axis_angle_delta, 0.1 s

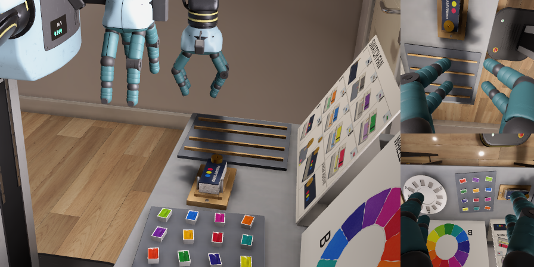R 365 -348 320, 0 0 -100, 0 100 0, 112, tips 19 -66 131, 19 66 131, -19 66 131, -19 -66 131. L 419 -22 187, 0 1 -100, -100 -9 0, 42, tips 19 29 131, 19 -29 131, -19 -29 131, -19 29 131. Base. Camera 579 -1092 611, -13 89 -44, 99 16 3

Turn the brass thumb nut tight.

right position: 0.0 0.0 0.0
left position: 1.6 -1.3 -2.9; rotation: 0.34 0.06 0.94 4.3; gripper: 3.8; thumb: -0.1 0.0 0.0; index: 0.0 0.1 0.0; middle: 0.0 0.1 0.0; ring: 0.0 -0.1 0.0
base: 0.0 0.0 0.0
